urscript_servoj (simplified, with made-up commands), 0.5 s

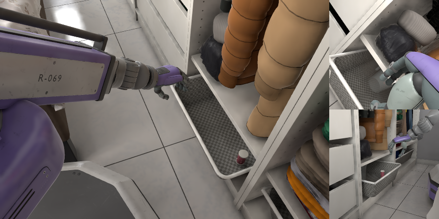R joints 6 47 14 87 21 -79, 548 -112 263, 16 -23 -96, 89 -40 24, 40, tips 15 20 122, 21 75 123, 4 75 123, -12 75 120, -28 78 107. Torso joints 375. Camera 1 -331 921, 56 25 -79, 41 -91 0
servoj([0.0960, 0.8251, 0.014, 1.5179, 0.3664, -1.3869])
rq_move(146)
set_thumb([0.015, 0.020, 0.122])
set_index([0.021, 0.075, 0.123])
set_middle([0.004, 0.075, 0.123])
set_ring([-0.012, 0.075, 0.120])
set_little([-0.028, 0.078, 0.107])
set_torso([0.375])

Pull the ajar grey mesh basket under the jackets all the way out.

servoj([0.0926, 0.9628, 0.038, 2.2227, 0.7166, -2.0091])
rq_move(145)
set_middle([0.004, 0.074, 0.123])
set_little([-0.028, 0.078, 0.108])
